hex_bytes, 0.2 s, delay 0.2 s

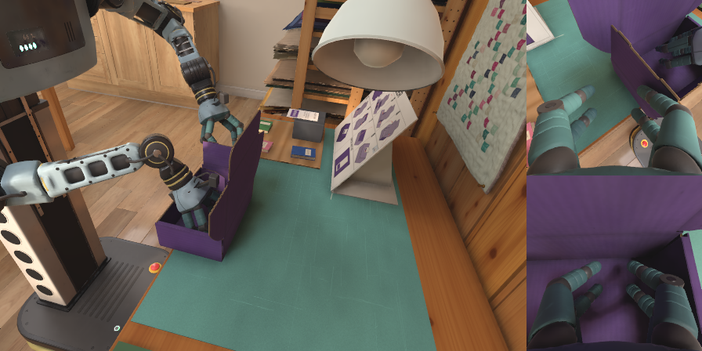R -74 513 487, 56 81 -16, -28 0 -96, 33, tips 18 -25 131, 19 24 131, -19 25 131, -19 -25 131. L -69 428 712, 44 75 -49, -74 0 -67, 55, tips 19 38 131, 19 -34 131, -19 -33 131, -19 33 131. Base. Camera 1246, 4 59 81, 100 -7 0

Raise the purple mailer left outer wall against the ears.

800800800800800800B2E8008008008008008008008008008008008008CA84987576C833672A6B8007C07FF8008667F380086C7F280078E7F2800800800
